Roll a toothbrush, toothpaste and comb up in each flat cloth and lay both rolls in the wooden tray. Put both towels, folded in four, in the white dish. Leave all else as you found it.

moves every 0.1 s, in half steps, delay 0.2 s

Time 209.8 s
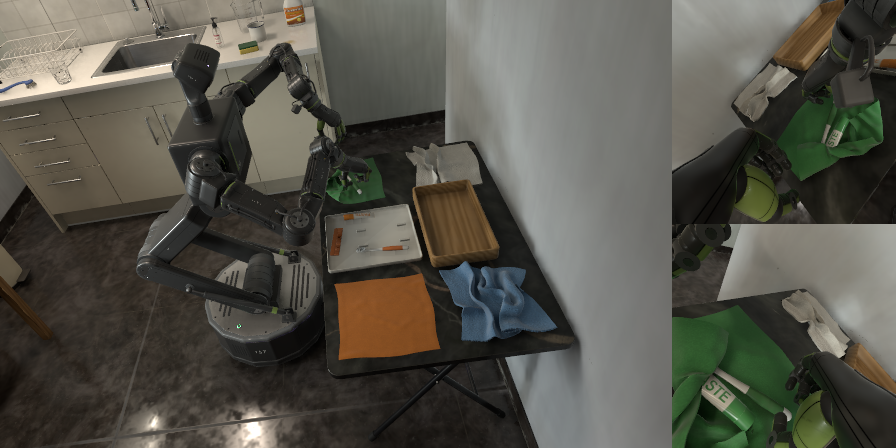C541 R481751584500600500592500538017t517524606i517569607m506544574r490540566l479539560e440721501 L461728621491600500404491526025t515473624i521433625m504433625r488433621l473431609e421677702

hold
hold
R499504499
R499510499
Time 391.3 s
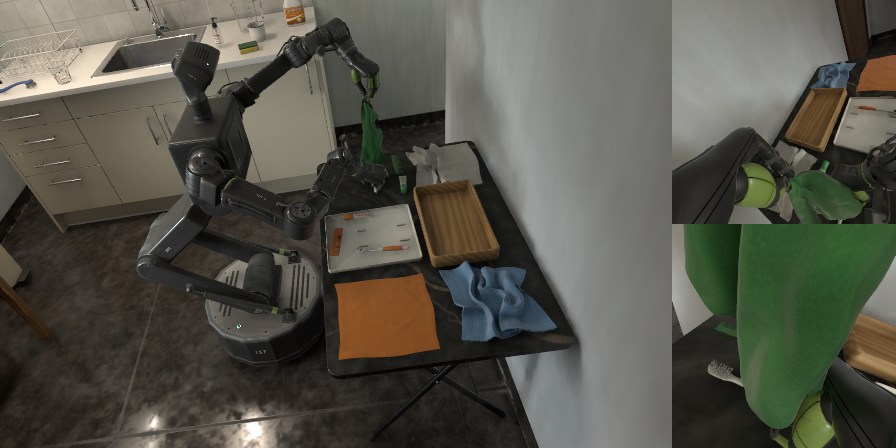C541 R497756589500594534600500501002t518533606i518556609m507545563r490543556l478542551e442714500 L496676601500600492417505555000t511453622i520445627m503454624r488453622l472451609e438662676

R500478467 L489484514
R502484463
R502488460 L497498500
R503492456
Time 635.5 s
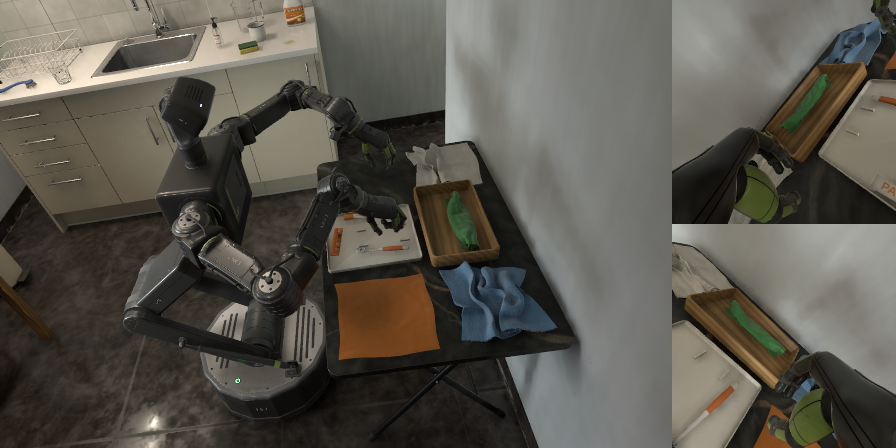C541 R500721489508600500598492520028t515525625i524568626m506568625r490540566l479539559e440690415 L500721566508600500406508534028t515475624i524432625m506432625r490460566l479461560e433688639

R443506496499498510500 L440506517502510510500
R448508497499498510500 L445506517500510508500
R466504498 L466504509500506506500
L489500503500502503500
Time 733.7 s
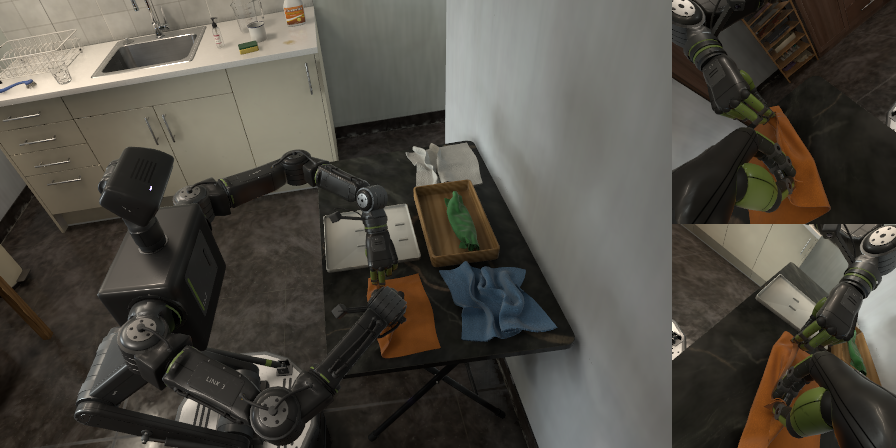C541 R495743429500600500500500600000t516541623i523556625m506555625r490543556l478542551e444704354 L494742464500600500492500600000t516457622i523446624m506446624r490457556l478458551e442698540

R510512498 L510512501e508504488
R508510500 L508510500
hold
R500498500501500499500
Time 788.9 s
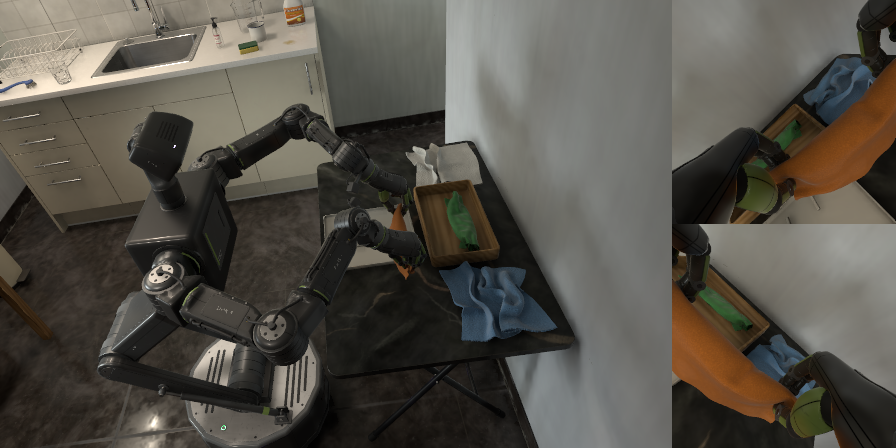C541 R513721457509600500598491518002t516541622i523559625m506558624r490543556l478542551e446689386 L512720506509600500401509512002t517459623i524442625m506444625r490457556l478459551e444679576

B500501500
B500501500
hold
B500501500
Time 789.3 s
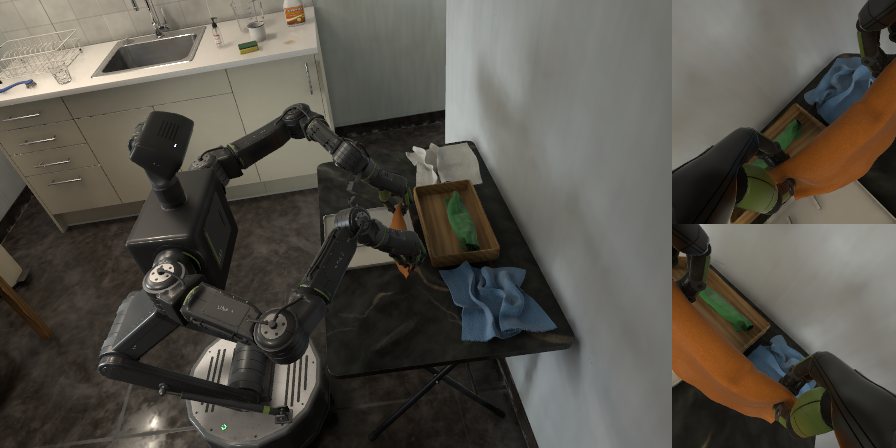C541 R513721457509600500598491518002t516541622i523559625m506558624r490543556l478542551e446689387 L512720507509600500401509512002t517459623i524442625m506444625r490457556l478459551e444679577

B500502500
B500503500
B500504500
hold
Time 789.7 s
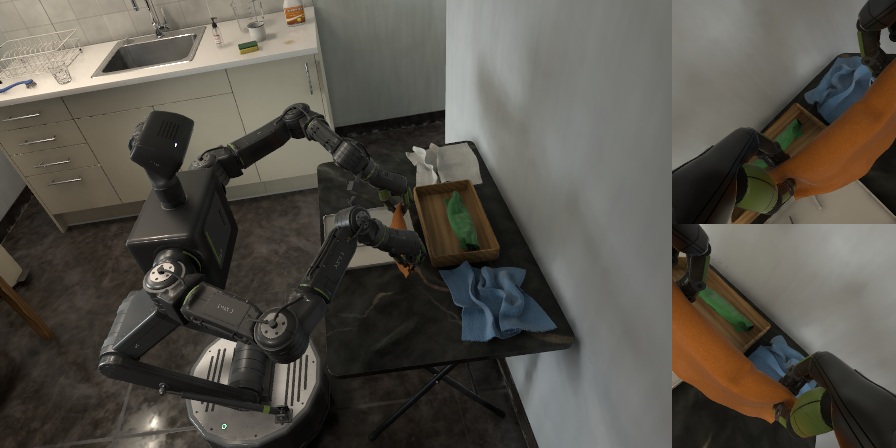C541 R513721458509600500598491518002t516541622i523559625m506558624r490543556l478542551e446689388 L512720507509600500401509512002t517459623i524442625m506444625r490457556l478459551e444679577

hold
hold
hold
B500501500
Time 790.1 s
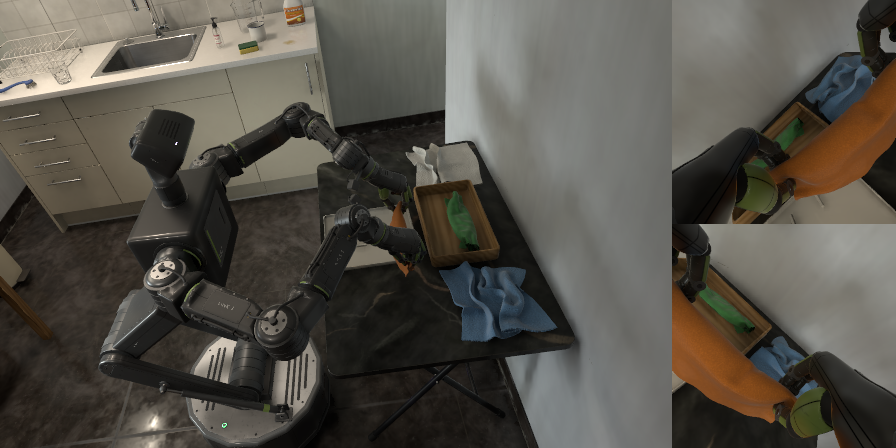C541 R513721459509600500598491518002t516541622i523559625m506558624r490543556l478542551e446689388 L512720508509600500401509512002t517459623i524442625m506444625r490457556l478459551e444679578

B500502500
B500503500
hold
B501503500
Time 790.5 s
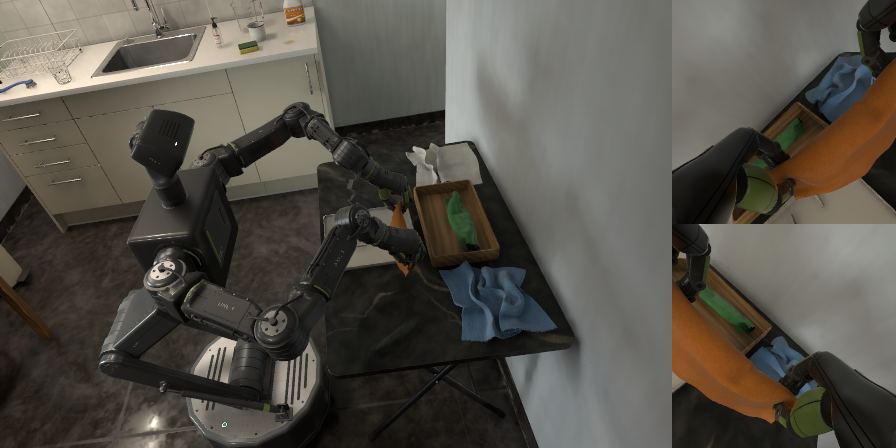C541 R513721460509600500598491518002t516541622i523559625m506558624r490543556l478542551e446689389 L512720509509600500401509512002t517459623i524442625m506444625r490457556l478459551e444679579

B501503500
B500503499
B500504500
B500504500
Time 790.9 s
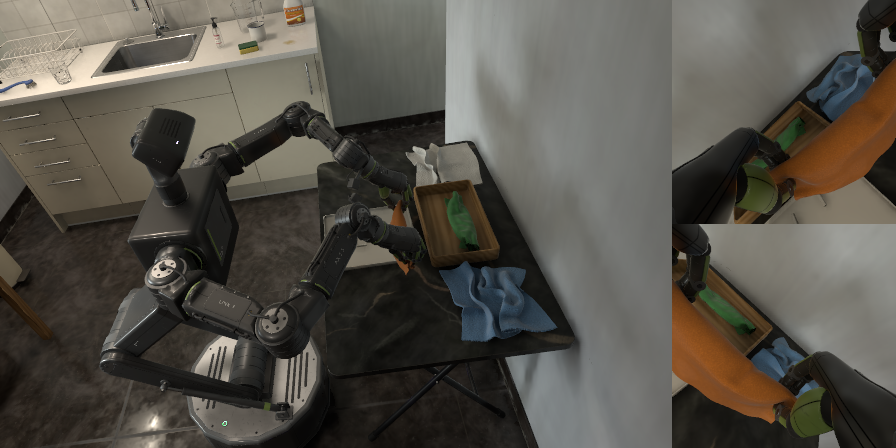C541 R514721461509600500598492518002t516541622i523559625m506558624r490543556l478542551e446689390 L512720510509600500401509512002t517459623i524442625m506444625r490457556l478459551e444679580

B500504500
B500504500
B501505500
B501505500
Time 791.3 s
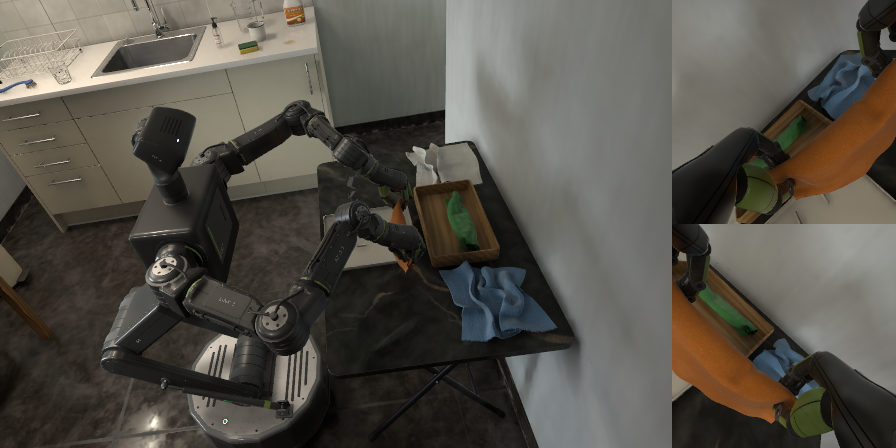C541 R514721462509600500598491518002t516541622i523559625m506558624r490543556l478542551e446689392 L512720512509600500401509512002t517459623i524442625m506444625r490457556l478459551e444679582

B500505500
B500505500
B501505500
B501505500
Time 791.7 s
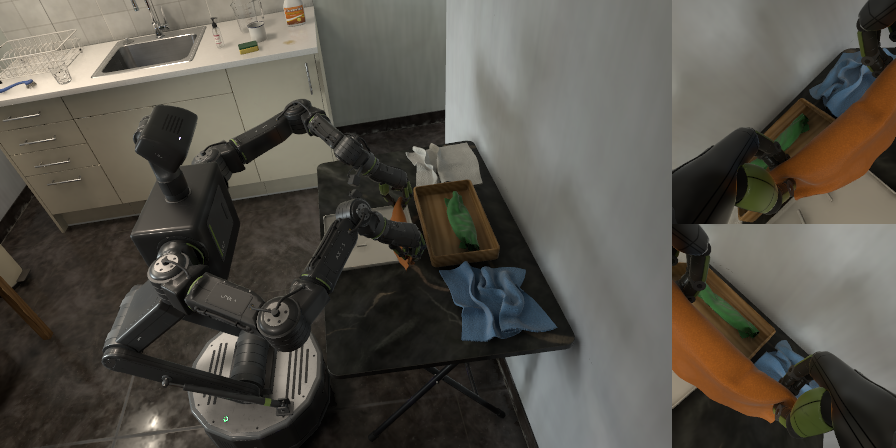C541 R514721465509600500598491518002t516541622i523559625m506558624r490543556l478542551e446689394 L512720514509600500401509512002t517459623i524442625m506444625r490457556l478459551e444679584

B500505500
B500506500
B500506500
B501505500
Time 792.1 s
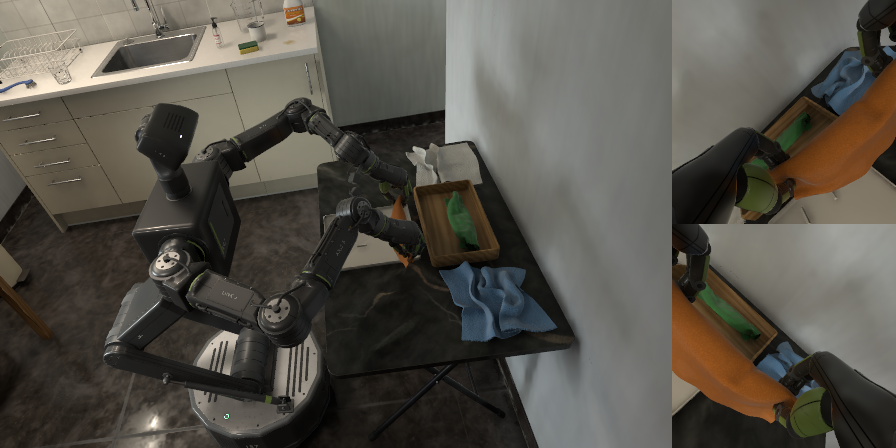C541 R514721467509600500598491518002t516541622i523559625m506558624r490543556l478542551e446689397 L512720516509600500401509512002t517459623i524442625m506444625r490457556l478459551e445679586

B501505500
B500505500
B500505500
B500505500
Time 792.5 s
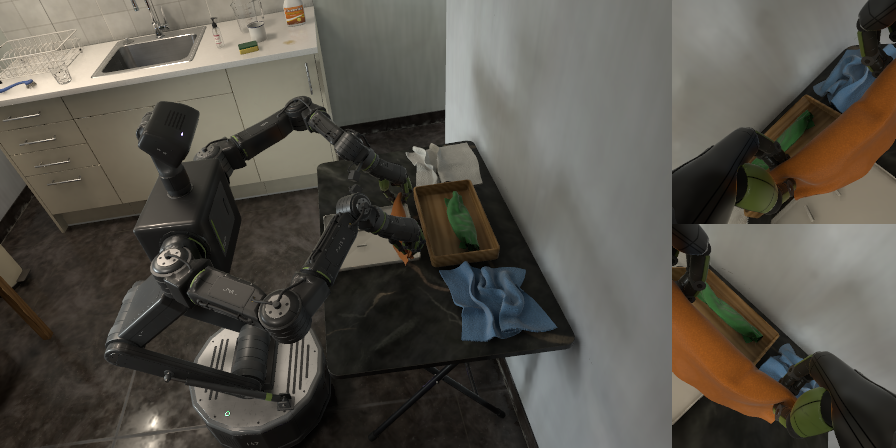C541 R514721469509600500598492518002t516541622i523559625m506558624r490543556l478542551e446689399 L513720519509600500401509512002t517459623i524442625m506444625r490457556l478459551e445679589

B501505500
B501505500
B500505500
B500505500
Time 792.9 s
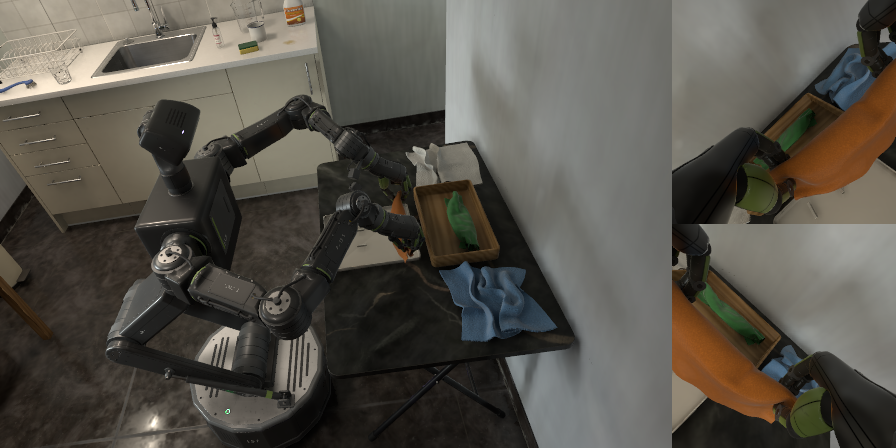C541 R514721472509600500598491518002t516541622i523559625m506558624r490543556l478542551e447689401 L513720521509600500401509512002t517459623i524442625m506444625r490457556l478459551e445679591

B500504500
B500504500
B501504500
B501504499
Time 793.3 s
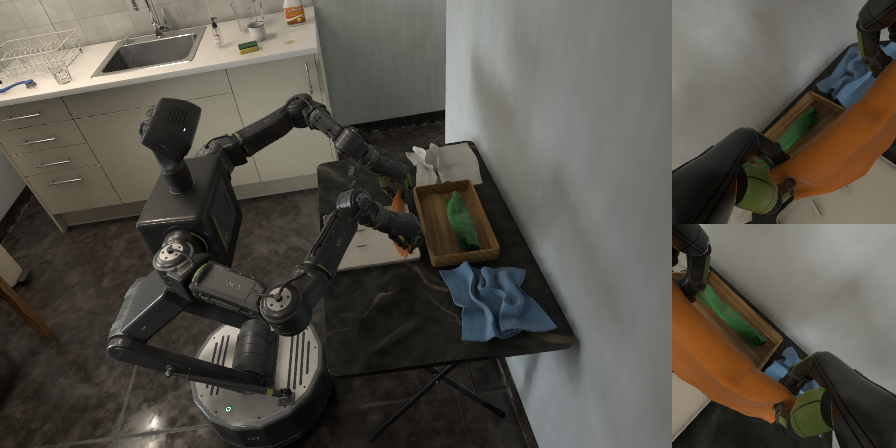C541 R514721474509600500598491518002t516541622i523559625m506558624r490543556l478542551e447689403 L513720523509600500401509512002t517459623i524442625m506444625r490457556l478459551e445679593

B500503500
B500503500
hold
B500502500
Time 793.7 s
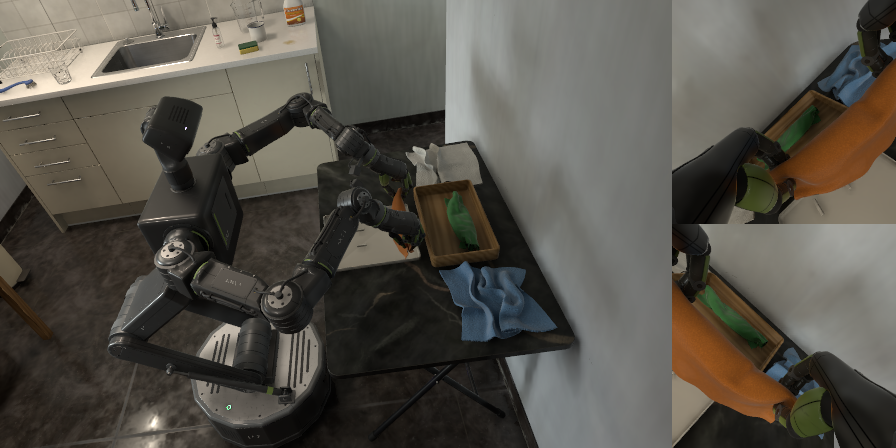C541 R515721475509600500598491518002t516541622i523559625m506558624r490543556l478542551e447689404 L513720524509600500401509512002t517459623i524442625m506444625r490457556l478459551e445679594

B500502500
hold
B500501500
hold
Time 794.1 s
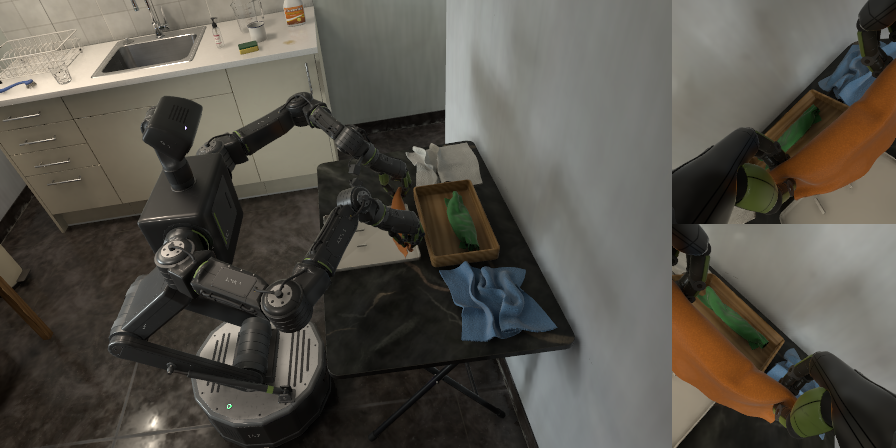C541 R515721476509600500598491518002t516541622i523559625m506558624r490543556l478542551e447689405 L513720525509600500401509512002t517459623i524442625m506444625r490457556l478459551e445679595

hold
B500501500
B500503500
B501504500
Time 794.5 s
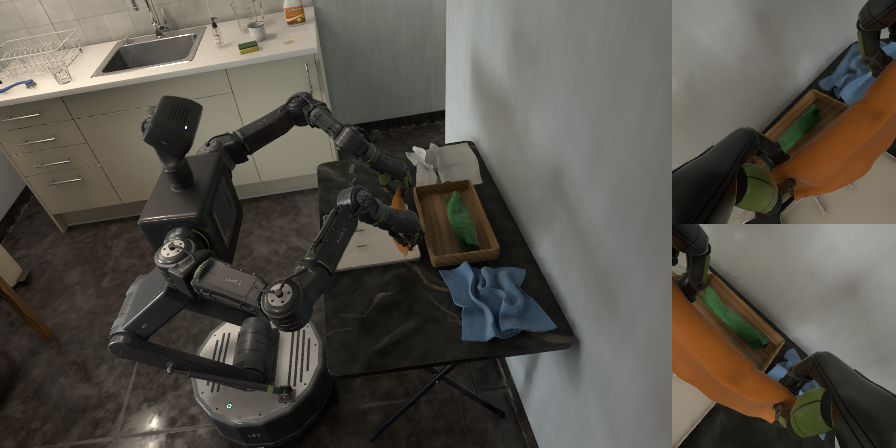C541 R515721476509600500598491518002t516541622i523559625m506558624r490543556l478542551e447689405 L513720525509600500401509512002t517459623i524442625m506444625r490457556l478459551e445679595

hold
hold
hold
B500501500
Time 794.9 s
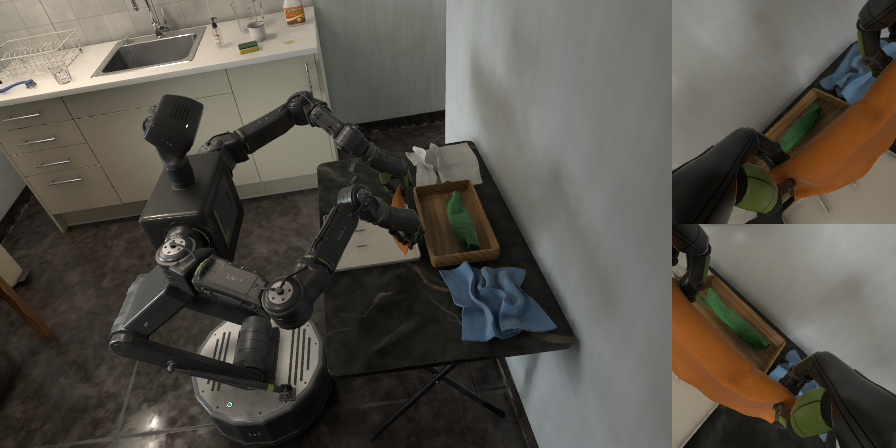C541 R515721477509600500598492518002t516541622i523559625m506558624r490543556l478542551e447689407 L513720527509600500401509512002t517459623i524442625m506444625r490457556l478459551e446679596

hold
B500502500
B500502500
B500503500
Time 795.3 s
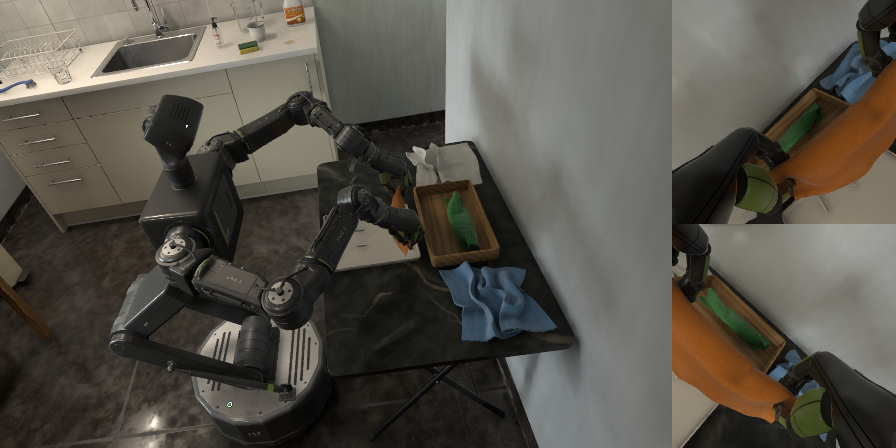C541 R515721477509600500598491518002t516541622i523559625m506558624r490543556l478542551e447689407 L513720527509600500401509512002t517459623i524442625m506444625r490457556l478459551e446679597

B500503500
B500503500
B500503500
B500503500
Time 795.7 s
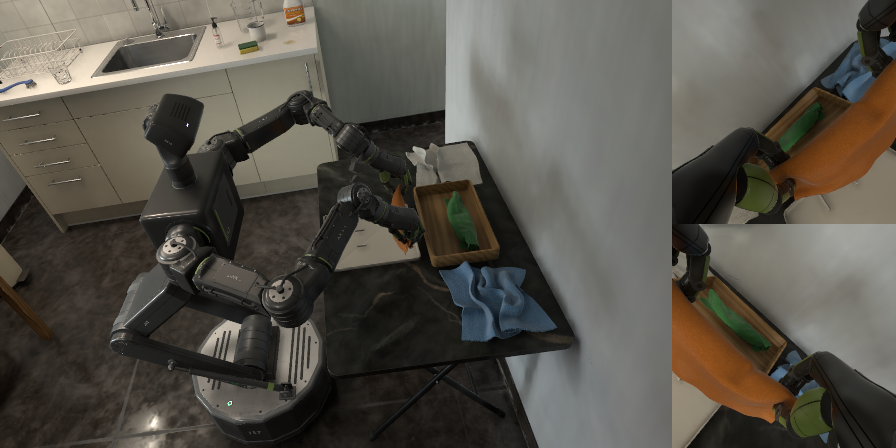C541 R515721479509600500598491518002t516541622i523559625m506558624r490543556l478542551e447689408 L513720528509600500401509512002t517459623i524442625m506444625r490457556l478459551e446679598

B501504500
B501504500
B500504500
B500504500
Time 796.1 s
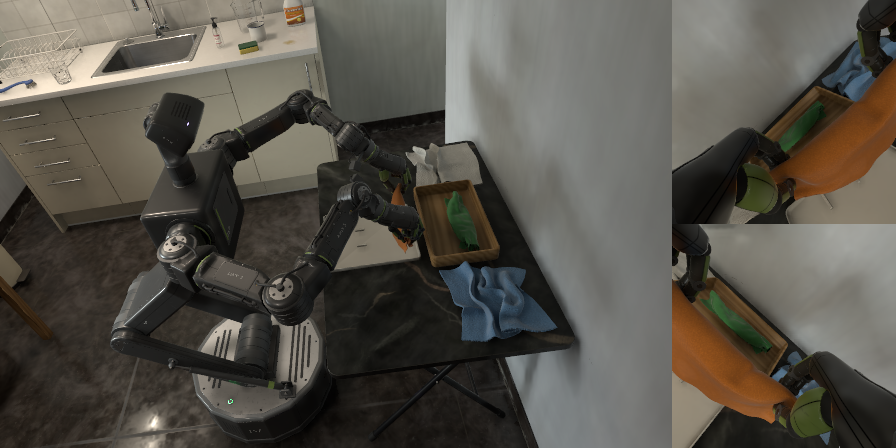C541 R515721480509600500598491518002t516541622i523559625m506558624r490543556l478542551e447689410 L514720530509600500401509512002t517459623i524442625m506444625r490457556l478459551e446679600

B500505500
B500505500
B501505500
B501505500
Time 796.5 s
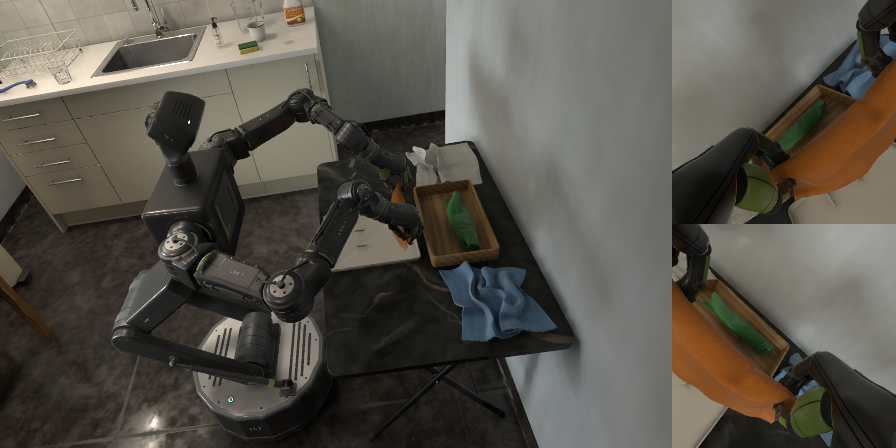C541 R515721482509600500598491518002t516541622i523559625m506558624r490543556l478542551e447689412 L513720532509600500401509512002t517459623i524442625m506444625r490457556l478459551e446679602

B500505500
B500506500
B501506500
B501505500
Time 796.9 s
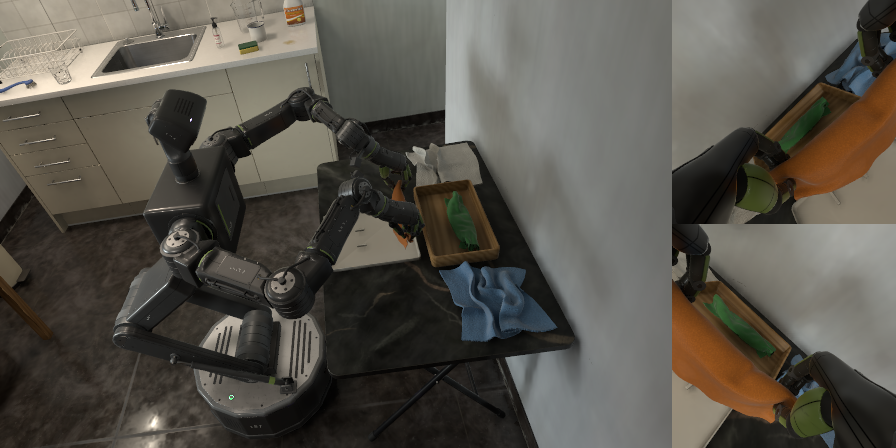C541 R515721485509600500598491518002t516541622i523559625m506558624r490543556l478542551e448689414 L514720534509600500401509512002t517459623i524442625m506444625r490457556l478459551e446679604

B500505500
B500505499
B500505499
B501506500
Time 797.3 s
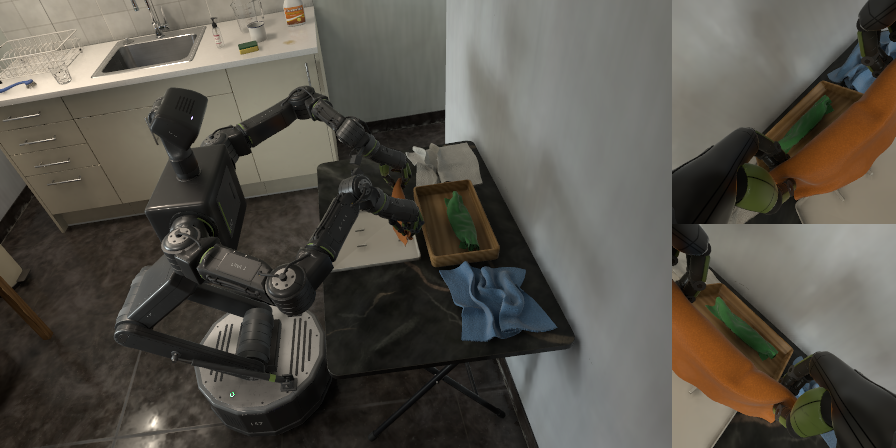C541 R516721487509600500598491518002t516541622i523559625m506558624r490543556l478542551e448689416 L514720536509600500401509512002t517459623i524442625m506444625r490457556l478459551e446679606

B501506501
B500505500
B500505500
B500505500
